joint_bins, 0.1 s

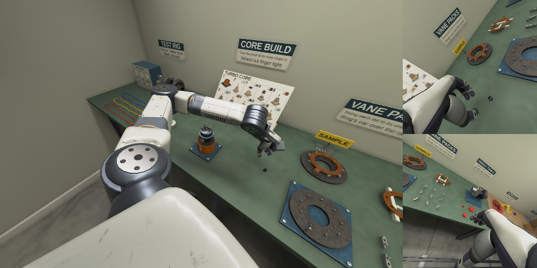R joints -43 73 88 114 90 -99 7, 342 -523 1176, 0 0 -100, 100 0 0, 96, tips 15 -12 123, 21 106 124, 4 106 125, -13 107 122, -28 104 102. L joints 76 65 -81 124 55 -66 53, 512 224 972, 0 0 -100, -98 21 0, 27, tips 15 -26 124, 24 -68 125, 6 -68 125, -10 -40 66, -21 -39 59. Torso joints 702. Base. Head 57 43. Camera 95 69 1419, 40 61 -69, 84 -54 0

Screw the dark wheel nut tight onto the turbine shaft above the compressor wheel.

128 128 128 128 128 128 128 255 128 128 128 128 128 128 128 128 128 128 128 128 128 128 128 121 120 125 123 116 127 138 73 128 128 128 128 128 128 128 128 128 128 128 128 128 128 128 128 128 128 128 128 128
